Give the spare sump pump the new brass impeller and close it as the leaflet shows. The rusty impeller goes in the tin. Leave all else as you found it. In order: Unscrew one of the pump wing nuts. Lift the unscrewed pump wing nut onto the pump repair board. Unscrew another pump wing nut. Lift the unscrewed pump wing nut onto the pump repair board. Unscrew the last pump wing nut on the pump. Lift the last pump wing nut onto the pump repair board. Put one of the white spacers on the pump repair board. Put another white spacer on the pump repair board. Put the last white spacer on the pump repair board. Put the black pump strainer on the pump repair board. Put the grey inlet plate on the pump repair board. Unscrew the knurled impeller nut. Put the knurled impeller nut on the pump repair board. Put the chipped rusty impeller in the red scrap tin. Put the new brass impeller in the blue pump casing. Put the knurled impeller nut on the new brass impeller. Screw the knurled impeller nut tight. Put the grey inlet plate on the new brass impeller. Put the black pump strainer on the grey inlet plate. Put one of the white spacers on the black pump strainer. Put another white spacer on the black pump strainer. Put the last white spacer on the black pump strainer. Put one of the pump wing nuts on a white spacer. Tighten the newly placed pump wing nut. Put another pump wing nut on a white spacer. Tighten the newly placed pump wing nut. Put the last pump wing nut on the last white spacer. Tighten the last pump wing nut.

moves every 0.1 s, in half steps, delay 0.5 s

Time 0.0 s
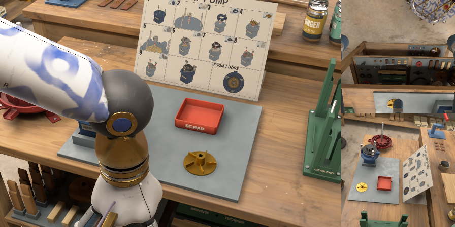C538 R486627334499600500433499574142t500418647i571541647m429541647e416525320

hold
B502500504
B509501515
B517501529
B524502543
B531503555
B536504563
B539504568
B541505571
B540505571
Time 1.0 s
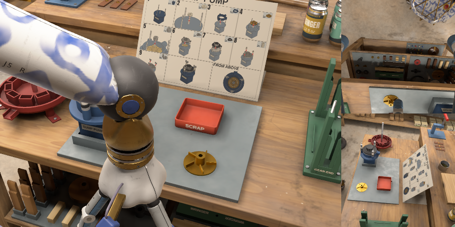C538 R488627344499600500428499569142t500418647i571541647m429541647e418525324

B538504567
B534503559
B528503548
B520502536
B512501522
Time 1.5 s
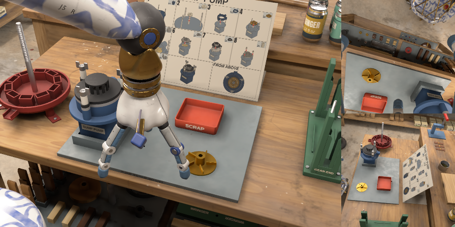C538 R489627383499600500413499549142t500418647i571541647m429541647e426525346

hold
hold
hold
hold
hold
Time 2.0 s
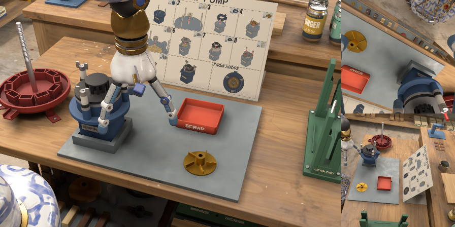C538 R482627412499600499405500532142t500418647i571541647m429541647e427525366

hold
hold
hold
hold
hold
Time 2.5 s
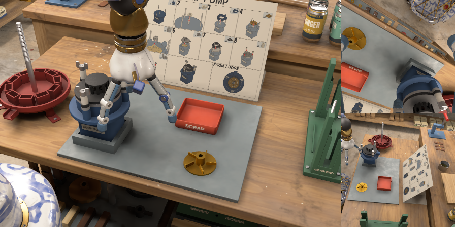C538 R482627413499600500405499531142t500418647i571541647m429541647e427525367

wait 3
R495490504t500501500i499500500m501500500
R493478510t500507500i494497500m506497500
R491474513t500512500i490494500m510494500
R491476513500502500500t500511500i491494500m509494500
R489472517500508500500t500509499i491495499m509495499
R484468521500514500500t500506500i491495500m509495500
R482466525500518500500t500505500i490495500m510495500
R481468524500520500500t500505500i490494500m510494500
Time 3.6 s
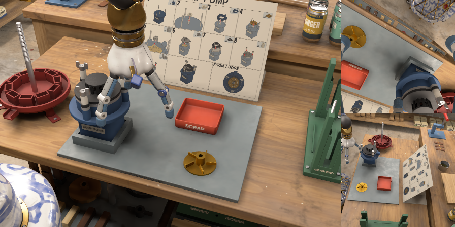C538 R481624414499600500405500532138t500423647i567539647m433539647e426525366

R480470525502524501500t500507500i490494500m510494500
R478472529501530503500t500508500i490494500m510494500
R477474531501532503500t500508500i490494500m510494500
R476478532500532500500t500508500i490494500m510494500
R476482532500534500500t500508500i490494500m510494500
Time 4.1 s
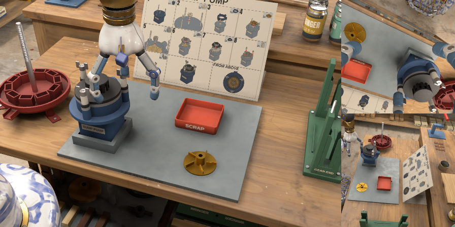C538 R477616419500600499409500542106t500436647i551530647m449530647e424525365

R475486534502534501500t500508500i489494500m511494500
R474488536502534501500t500511500i489494500m511494500
R472490535500534500500t500512500i495497500m505497500
R471492537500532500500t500512500i495497500m505497500
R474494536502532501500t500512500
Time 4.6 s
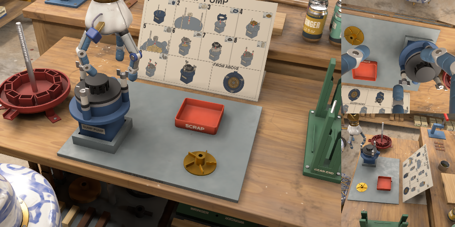C538 R470609428500600500426500567074t500448647i536521647m464521647e422525365

R474498536502534501500t500504499i493496498m507496498
R473500538502534501500t500515494i479488490m521488490
R473500538500534500500t500504500i501500500m499500500
R472500535500534500500t500509498i493496497m507496497
R471500537502532501500t500496503i511506505m489506505
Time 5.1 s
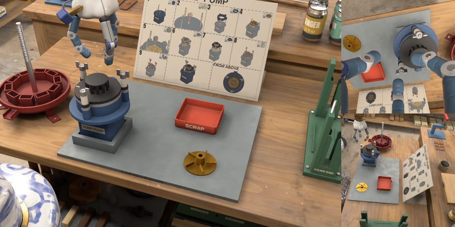C538 R463606438500600500451500587046t500465647i525515647m475515647e423525368

R471500537502532501500i507504503m493504503
R474502536502534501500
R474504536502534501500
R473508533500532500500
R475512534500530500500
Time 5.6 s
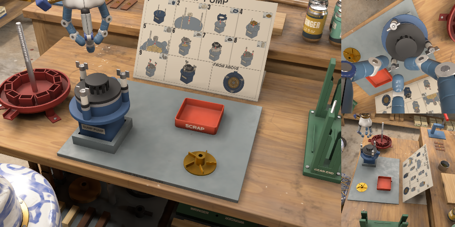C538 R455606448500600500482500598022t500478644i515509644m485509644e425526373

R476514532502530501500
R478512529502526501500
R482512522502518501500
R487512516502510501500
R491510513
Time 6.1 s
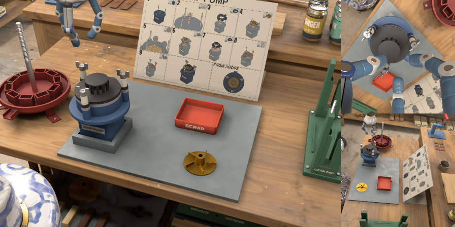C538 R448607457500600499513501599037t500473647i523513647m477513647e427528380

R491510513500504500500
hold
hold
hold
hold
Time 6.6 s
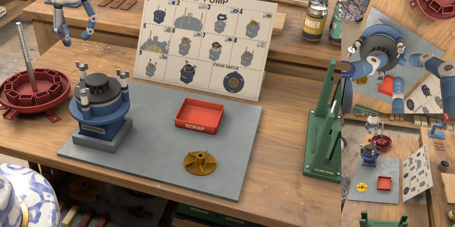C538 R443611464500600500531500595037t500473647i523513647m477513647e427529385

R506518501
R511536501
R513544500
R513546500
R509548500
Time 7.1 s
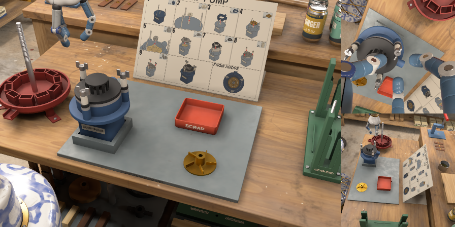C538 R442612465500600500533500595037t500473647i523513647m477513647e427530387

R506546501
R502534501
R500524500
R500512500
R500504500
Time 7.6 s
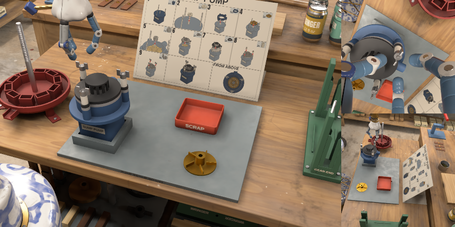C538 R444622466500600500532500595037t500473647i523513647m477513647e429531390

hold
hold
hold
hold
R508500506
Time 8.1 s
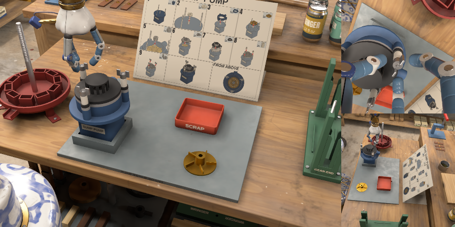C538 R445630466500600500533500595037t500473647i523513647m477513647e431533393

R518502514
R527502517
R532500517
R525498525
R516498534
R501500537t500504499
R485500533
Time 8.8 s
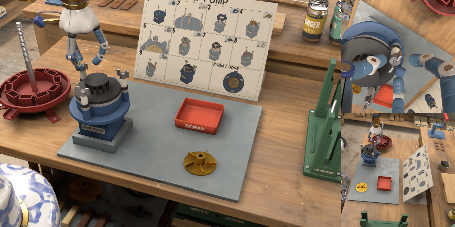C538 R447630468500600500533500595037t500473647i523513647m477513647e432534394

R470500522t500505499
R463500510t500504499
R464500492
R469498477
R484498466
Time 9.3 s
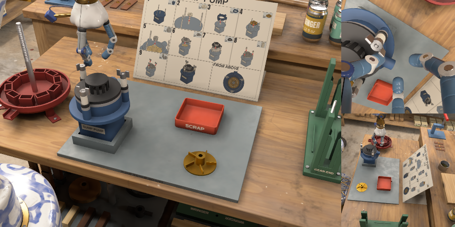C538 R451630475500600499533501595039t500470647i523513647m477513647e435538400

R500500462t500497501
R516500466t500495501
R529500475
R537500490t500494501
R540500506t500495501
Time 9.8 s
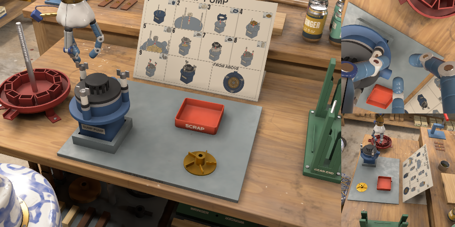C538 R443630474500600500532500595034t500478645i523513647m477513647e432537400

R532500521
R521500534t500501500
R503500538t500504500
R486500535t500505499
R472498523t500506499
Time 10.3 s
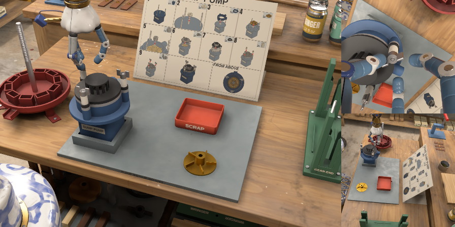C538 R449630468500600500533500595038t500471647i523513647m477513647e432534395

R465498511t500506499
R463500494t500504499
R468500479t500502499
R481500467t500499500
R496500464
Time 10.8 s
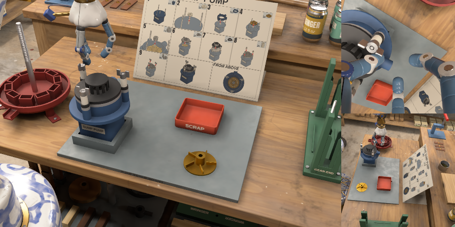C538 R450630476500600499532501595039t500470647i523513647m477513647e434538401

R513500466t500495502
R528500474t500494502
R536500488t500494502
R539500503t500495501
R534500521
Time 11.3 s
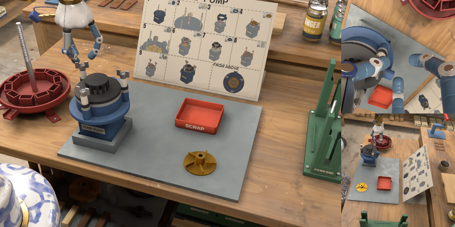C538 R443630472500600500532500595033t500478645i523513647m477513647e431536398

R524500531
R505500537
R487498536t500504499
R472498526t500506499
R466500513t500506499
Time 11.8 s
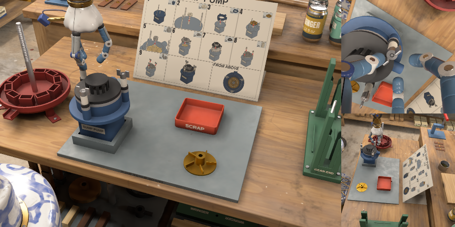C538 R450630469500600500533500595039t500469647i523513647m477513647e432535395

R463500496t500505499
R467500480
R478500468
R493500462t500497501
R512500465t500495501
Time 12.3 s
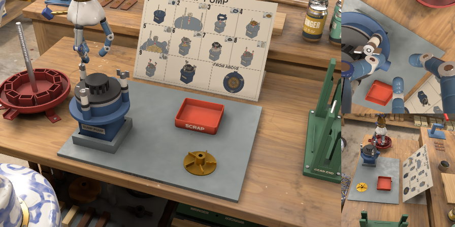C538 R448629477500600500532500595038t500472647i523513647m477513647e434539402

R527500471t500494502
R537500486t500494502
R540500501t500495502
R535500519t500498500
R522500530
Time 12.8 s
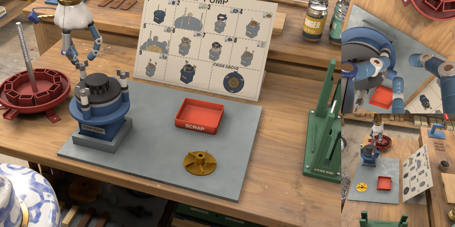C538 R443629471500600500532500595034t500478645i523513647m477513647e430535397

R505498537t500503499
R490498536t500505499
R476500528t500506498
R466500516t500506498
R462500498t500505499
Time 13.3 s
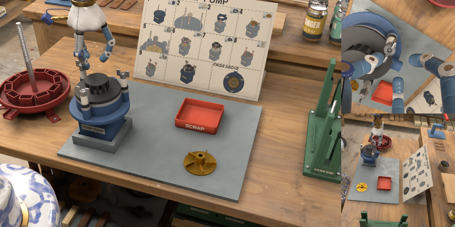C538 R451629470500600500533500594040t500468648i523513647m477513647e433535397

R466500484
R477500472
R490500463t500497501
R508500464
R521500468500504500500t500494502
